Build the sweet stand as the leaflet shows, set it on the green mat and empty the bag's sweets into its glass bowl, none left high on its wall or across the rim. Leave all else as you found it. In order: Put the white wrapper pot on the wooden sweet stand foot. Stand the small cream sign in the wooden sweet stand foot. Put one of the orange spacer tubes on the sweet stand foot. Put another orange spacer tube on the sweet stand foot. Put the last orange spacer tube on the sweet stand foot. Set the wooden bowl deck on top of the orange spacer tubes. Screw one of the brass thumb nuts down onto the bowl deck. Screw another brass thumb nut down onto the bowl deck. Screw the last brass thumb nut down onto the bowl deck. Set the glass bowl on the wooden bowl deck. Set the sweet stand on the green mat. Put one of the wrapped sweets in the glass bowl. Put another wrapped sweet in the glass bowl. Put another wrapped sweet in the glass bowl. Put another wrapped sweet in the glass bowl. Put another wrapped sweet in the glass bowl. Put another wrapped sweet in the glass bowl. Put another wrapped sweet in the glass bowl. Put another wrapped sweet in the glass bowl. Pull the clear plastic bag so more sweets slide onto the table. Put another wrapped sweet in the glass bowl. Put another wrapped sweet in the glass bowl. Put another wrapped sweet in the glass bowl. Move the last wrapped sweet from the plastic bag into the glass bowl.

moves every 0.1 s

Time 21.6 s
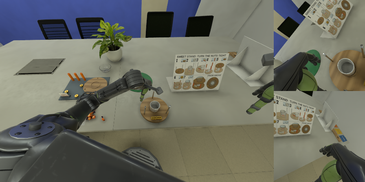C550 R608574299499600500576500565096t515488623i521606624m504606625r487607622l472604602e630543220 L511613340498600501452500412085t515503624i524403625m506403625r490460566l479461560e434605316 E520550

L432502511500494500500
L433503511500494500500
L434504511500493500500
L433505511500493500500
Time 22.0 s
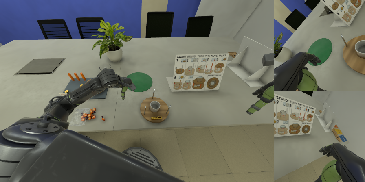C550 R608574299499600500576500565096t515488623i521606624m504606625r487607622l472604602e630543220 L479615346499600501462500407085t515503624i524403625m506403625r490460566l479461560e407601305 E520550

L435505510500493500500
L440504509500494500500e446457465
L446504508500494500500e454449468
L454503507500495501500e464443476
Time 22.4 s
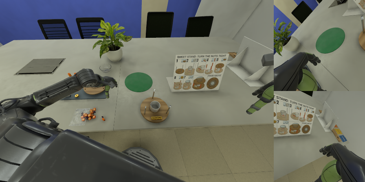C550 R608574299500600500576500565096t515488623i521606624m504606625r487607622l472604602e631543220 L454617350499600501470500405085t515503624i524403625m506403625r490460566l479461560e383583290 E520550

L467502504500496500500e477452483
L474502504500497500500e487474485
L475502503500497500500e495505481
L474502503500497501500e497522477
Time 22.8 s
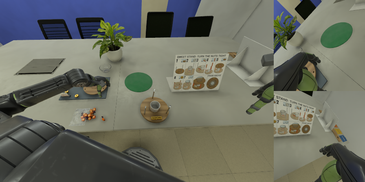C550 R608574299500600500576500565096t515488623i521606624m504606625r487607622l472604602e631543220 L443618351499600500474500403085t515503624i524403625m506403625r490460566l479461560e376572282 E520550

L467503504500496500500e500528473
L451505507500495500500
L437507508500493501500
L433507509500493501500
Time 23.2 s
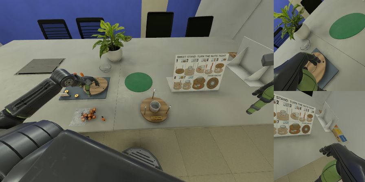C550 R608574299500600500576500565096t515488623i521606624m504606625r487607622l472604602e631543220 L425620354499600500481500402085t515503624i524403625m506403625r490460566l479461560e376584268 E520550

L433507509500493500500
L434508510500493500500
L435508510500493501500
L435508510500494501500e499498497
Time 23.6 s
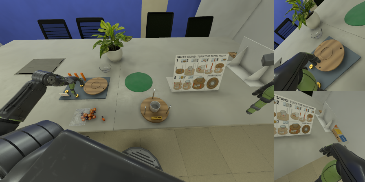C550 R608574299500600500576500565096t515488623i521606624m504606625r487607622l472604602e631543220 L393624359500600500492500400085t515503624i524403625m506403625r490460566l479461560e378588261 E520550

L435509510500494500500e498495502
L435509510500494500500
L438509509501495501500
L443509509501495501500
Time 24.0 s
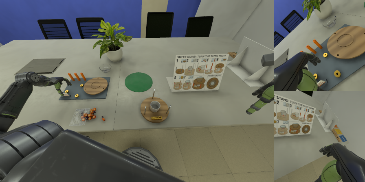C550 R608574299500600500576500565096t515488623i521606624m504606625r487607622l472604602e631543220 L369628363501600500499500400085t515503624i524403625m506403625r490460566l479461560e377587264 E520550

L453510507500496501500
L464509506500497501500
L477507504
L490503502
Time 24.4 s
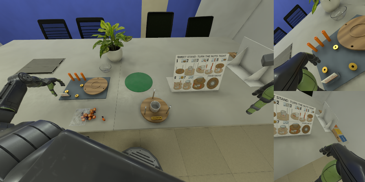C550 R608574299500600500576500565096t515488623i521606624m504606625r487607622l472604602e631543220 L352633366501600500503500400085t515503624i524403625m506403625r490460566l479461560e377585271 E520550

hold
L501498499
hold
L501500500t500491500i500509500m500509500
